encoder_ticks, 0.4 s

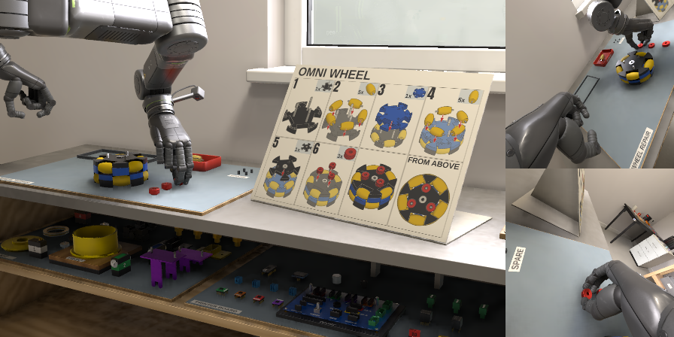R joints 89 21 -113 72 -90 101 -4, 484 -214 25, 0 0 -100, -56 -83 0, 13, tips 15 33 124, 24 61 125, 6 61 125, -10 40 59, -21 40 53. L joints 56 54 -57 128 52 -73 37, 423 154 136, -1 0 -100, -87 49 0, 14, tips 17 -27 106, 17 -67 108, 6 -44 74, -10 -40 66, -21 -39 60. Torso joints 251. Base. Camera -662 -1024 361, 86 47 -22, 48 -88 -1
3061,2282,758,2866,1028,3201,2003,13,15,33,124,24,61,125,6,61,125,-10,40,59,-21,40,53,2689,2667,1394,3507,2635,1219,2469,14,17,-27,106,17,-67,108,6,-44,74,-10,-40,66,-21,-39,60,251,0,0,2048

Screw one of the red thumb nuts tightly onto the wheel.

3098,2299,772,2901,1046,3234,2010,0,16,44,120,23,56,124,6,57,123,-10,41,57,-21,40,52,2689,2668,1394,3507,2635,1219,2469,13,17,-27,106,17,-67,108,6,-44,74,-10,-40,66,-21,-39,60,251,0,0,2048
